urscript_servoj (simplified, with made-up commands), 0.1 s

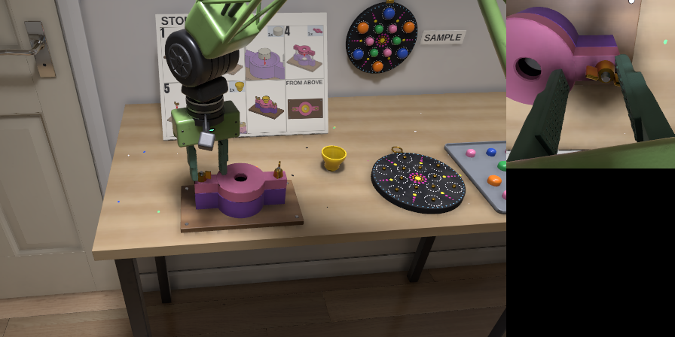R joints -11 32 107 0 40 26, 787 136 92, -1 0 -100, 26 96 -1, 46. Torso joints 569. Base. Camera 216 464 605, 63 -48 -60, -59 -81 3
servoj([-0.1854, 0.5667, 1.8760, -0.0051, 0.7066, 0.4571])
rq_move(143)
set_torso([0.569])
set_base([0.000, 0.000, 0.0000])

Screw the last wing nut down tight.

servoj([-0.1919, 0.5798, 1.8582, -0.0032, 0.7071, 0.4635])
set_base([0.000, 0.000, -0.0004])
